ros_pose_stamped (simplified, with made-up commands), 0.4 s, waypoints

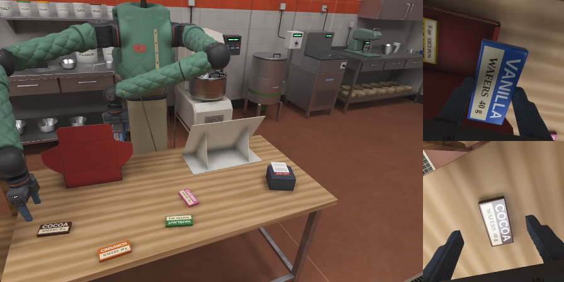R 905 -510 115, 0 9 -100, -100 9 0, 79. L 552 -204 196, 9 1 -100, -2 100 0, 49. Base. Camera 1794 -157 841, -83 29 -48, 30 95 6
right_pose: {position: {x: 0.9048, y: -0.5102, z: 0.1153}, orientation: {x: -0.674, y: 0.738, z: 0.031, w: 0.032}}
right_gripper: {position: 0.0793}
left_pose: {position: {x: 0.5521, y: -0.2037, z: 0.1956}, orientation: {x: -0.012, y: 0.999, z: 0.002, w: 0.044}}
left_gripper: {position: 0.0495}
base: {forward: 0.0000, left: 0.0000, turn_left: 0.000}

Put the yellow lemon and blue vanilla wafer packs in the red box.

right_pose: {position: {x: 0.9054, y: -0.5101, z: 0.1168}, orientation: {x: -0.674, y: 0.738, z: 0.031, w: 0.033}}
left_pose: {position: {x: 0.5530, y: -0.2130, z: 0.1898}, orientation: {x: -0.012, y: 0.999, z: 0.001, w: 0.044}}
left_gripper: {position: 0.0443}
